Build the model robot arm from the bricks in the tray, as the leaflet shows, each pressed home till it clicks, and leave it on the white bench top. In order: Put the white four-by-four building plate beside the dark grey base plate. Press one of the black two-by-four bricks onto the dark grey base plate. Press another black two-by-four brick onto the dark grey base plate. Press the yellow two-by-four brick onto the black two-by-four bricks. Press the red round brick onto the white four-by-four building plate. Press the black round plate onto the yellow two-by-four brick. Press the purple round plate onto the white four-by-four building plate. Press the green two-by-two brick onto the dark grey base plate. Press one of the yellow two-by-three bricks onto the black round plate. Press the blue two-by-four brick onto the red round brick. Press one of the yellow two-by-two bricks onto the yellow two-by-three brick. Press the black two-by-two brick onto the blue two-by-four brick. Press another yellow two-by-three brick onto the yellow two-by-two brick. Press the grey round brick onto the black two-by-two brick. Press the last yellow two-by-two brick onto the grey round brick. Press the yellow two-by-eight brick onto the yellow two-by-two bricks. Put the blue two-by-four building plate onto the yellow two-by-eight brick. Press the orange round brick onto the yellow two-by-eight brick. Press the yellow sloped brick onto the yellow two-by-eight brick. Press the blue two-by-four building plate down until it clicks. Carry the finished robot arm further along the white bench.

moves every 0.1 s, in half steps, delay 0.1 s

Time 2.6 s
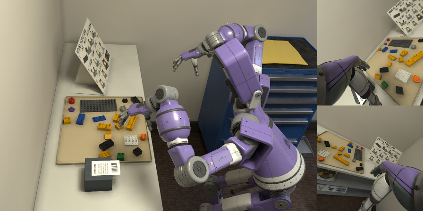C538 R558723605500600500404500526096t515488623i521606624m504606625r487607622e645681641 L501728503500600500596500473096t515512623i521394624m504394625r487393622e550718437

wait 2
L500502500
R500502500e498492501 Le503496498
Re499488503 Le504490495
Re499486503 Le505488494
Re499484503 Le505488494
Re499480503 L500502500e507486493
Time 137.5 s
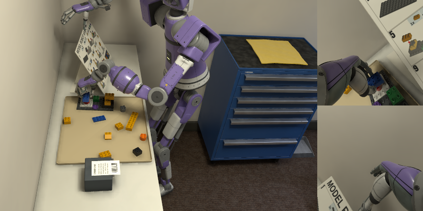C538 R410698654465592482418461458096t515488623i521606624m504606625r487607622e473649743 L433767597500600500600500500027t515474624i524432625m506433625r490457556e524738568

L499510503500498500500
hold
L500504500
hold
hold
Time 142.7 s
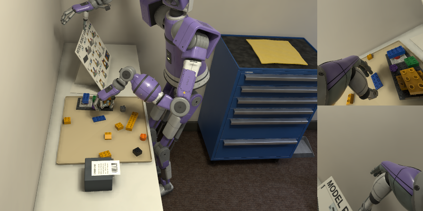C538 R410698654465592482418461458096t515488623i521606624m504606625r487607622e473649743 L462765571499600500592500540046t515484624i524423625m507423625r490460566e552742556

L569512438499474498500
L554514451500480500500
L536516468500486500500
L522516483499490498500
L510514490
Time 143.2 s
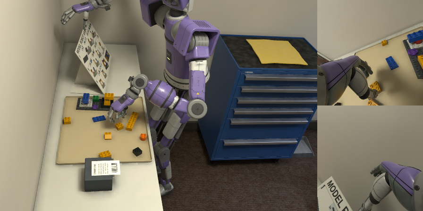C538 R411698654465592482418461458096t515488623i521606624m504606625r487607622e473649743 L479769557499600500581500558046t515484624i524423625m507423625r490460566e570740552

L504510495
hold
hold
hold
L499518503
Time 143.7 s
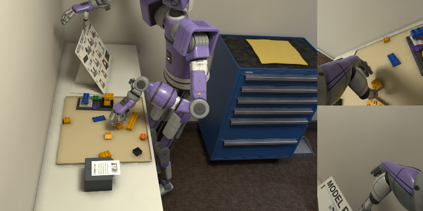C538 R410698654465592482418461458096t515488623i521606624m504606625r487607622e473649743 L480771556500600500580500560046t515484624i524423625m507423625r490460566e571740552

L499534503
L501532502
L500520500
L500512500
L500506500
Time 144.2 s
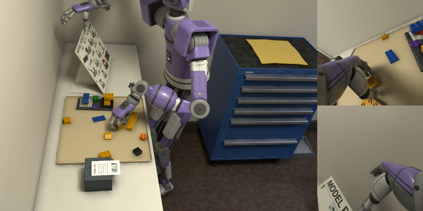C538 R410698654465592482418461458096t515488623i521606624m504606625r487607622e473649743 L480777556500600500580500560046t515484624i524423625m507423625r490460566e573741554

L500502500
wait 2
Lt500495500i500505500m500505500
hold
Lt500495500m500505500
Lt500496500i500504500m500505500
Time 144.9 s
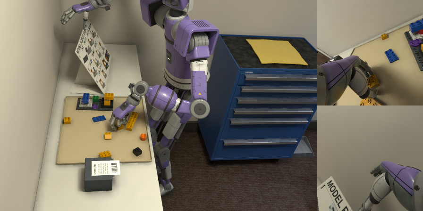C538 R410698654465592482418461458096t515488623i521606624m504606625r487607622e473649743 L480778556500600500580500560039t515481624i524427625m507426625r490460566e573741554

Lt500496500i500504500m500505500
Lt500496500i500504500m500505500
Lt500496500i500504500m500506500
Lt500501500i500505500m500503500
Lt500497499i500501500m500502499
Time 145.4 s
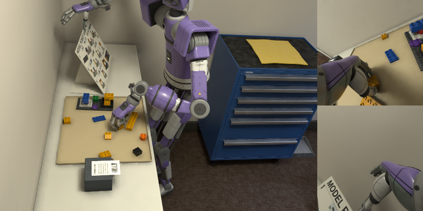C538 R410698654465592482418461458096t515488623i521606624m504606625r487607622e473649743 L480778556500600500580500560029t515477625i524432625m507433626r490460566e573741554

Lt500490498i499502499m499503498r500500499
Lt501483496i499503498m499505497r500500497
Li499506498m499506497
Lm500508498r500500497
Li499507499m500508498r500500497
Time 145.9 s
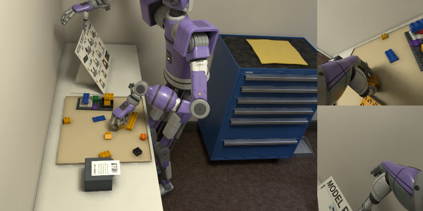C538 R410698654465592482418461458096t515488623i521606624m504606625r487607622e473649743 L480778556500600500580500560027t515475624i523432625m506433625r490460563e573741554

hold
Lr500500497
hold
L498492504500502500500r500499497
L495476513500506500500
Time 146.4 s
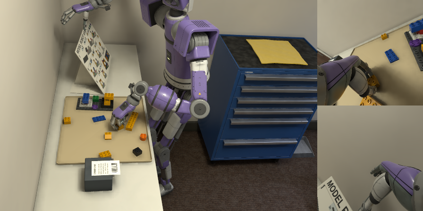C538 R410698654465592482418461458096t515488623i521606624m504606625r487607622e473649743 L480778556500600500580500560027t515475624i523433625m506433625r490459559e573741554

L485462532500514500500e477494491
L473456557500522500500r500499498e461500495
L466456574500530500500
L464458582502534499500
L464456582502534499500
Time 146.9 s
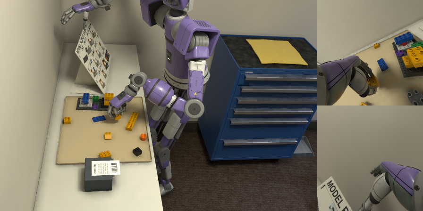C538 R410698654465592482418461458096t515488623i521606624m504606625r487607622e473649743 L475768568500600499589500546027t515475624i523433625m506433625r490458556e565741554

L465458580500532500500
L463460581500532500500
L463464581500532500500
L469476572503530501500
L477490555503522501500
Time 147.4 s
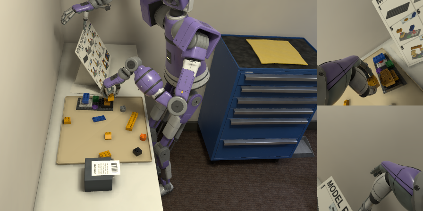C538 R410698654465592482418461458096t515488623i521606624m504606625r487607622e473649743 L464757590500600499599500516027t515475624i523433625m506433625r490458556e545742559

L485504532500514500500
L491510518500508500500
L496510508
L499508503
hold
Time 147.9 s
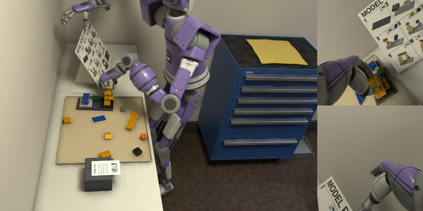C538 R410698654465592482418461458096t515488623i521606624m504606625r487607622e473649743 L460757599500600500600500503027t515475624i523433625m506433625r490458556e540743562

Lt500487497i500507498r500499500
hold
hold
L499508498
L499514498
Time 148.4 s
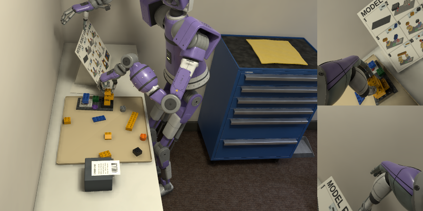C538 R410698654465592482418461458096t515488623i521606624m504606625r487607622e473649743 L460757599500600500600500503027t515475624i524433625m506433625r490457556e540743562

L499510498
L500504500
hold
hold
hold
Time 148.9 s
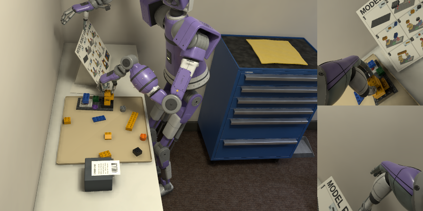C538 R410698654465592482418461458096t515488623i521606624m504606625r487607622e473649743 L460759599500600500600500503027t515475624i524433625m506433625r490457556e541743562

L500510500t502477493i498510497m499511495r500500501
L500516500t503467488i498516495m499516493
L502520499t503466487m499516493
L502520499t503466487i498516495
L502518499m500516494r500500499
hold
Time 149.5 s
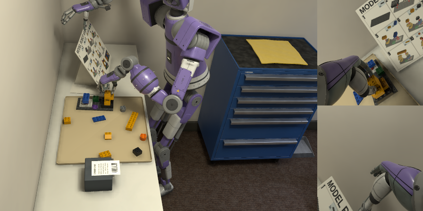C538 R411698654465592482418461458096t515488623i521606624m504606625r487607622e473649743 L460761599499600500600501503025t515474624i524434625m506434625r490457557e542744562

L499510498
L500502500
L500502500
L500504500500502500500
hold
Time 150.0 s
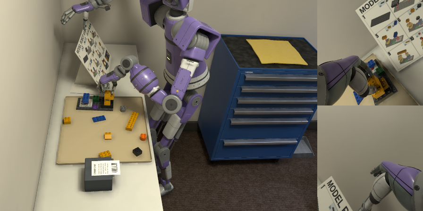C538 R410698654465592482418461458096t515488623i521606624m504606625r487607622e473649743 L460760599500600500600500503025t515474624i523434625m507434625r490457556e542744562

hold
Lt503474491i499512496m499513495
L500502500t501491498i500504499m500505499
Lt500501500i500499500m500499500
Li500499500m500499500
Lt500501500i500498500m500498500
Lt500502500i500498500m500498500
Lt500506500i500494500m500494500r500501502
Lt500508500i500491501m500491500r500501505
